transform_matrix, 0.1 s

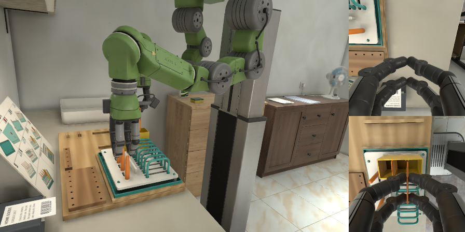R 353 -75 1023, 0 0 -100, -100 0 0, 0, tips 19 -5 146, 18 8 146, -18 8 146, -18 -6 146. L 512 288 1015, 0 0 -100, 1 100 0, 0, tips 19 6 146, 18 -7 146, -18 -6 146, -18 7 146. Base. Camera 653 816 1274, -45 -85 -28, -89 45 7
right matrix: 0.002 -1.000 0.000 0.353 -1.000 -0.002 -0.003 -0.075 0.003 0.000 -1.000 1.023; gripper: 0.000; thumb: 0.019 -0.005 0.146; index: 0.018 0.008 0.146; middle: -0.018 0.008 0.146; ring: -0.018 -0.006 0.146
left matrix: -1.000 0.010 0.003 0.512 0.010 1.000 -0.003 0.288 -0.003 -0.003 -1.000 1.015; gripper: 0.000; thumb: 0.019 0.006 0.146; index: 0.018 -0.007 0.146; middle: -0.018 -0.006 0.146; ring: -0.018 0.007 0.146
base: 0.000 0.000 0.000

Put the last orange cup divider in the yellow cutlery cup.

right matrix: 0.018 -1.000 0.012 0.352 -1.000 -0.018 -0.001 -0.077 0.001 -0.012 -1.000 1.009; thumb: 0.019 0.005 0.141; index: 0.018 -0.007 0.139; middle: -0.018 -0.008 0.139; ring: -0.018 0.008 0.139
left matrix: -1.000 0.010 0.002 0.512 0.010 1.000 -0.002 0.288 -0.002 -0.002 -1.000 1.015; thumb: 0.019 0.004 0.145; index: 0.018 -0.004 0.145; middle: -0.018 -0.003 0.144; ring: -0.018 0.003 0.145
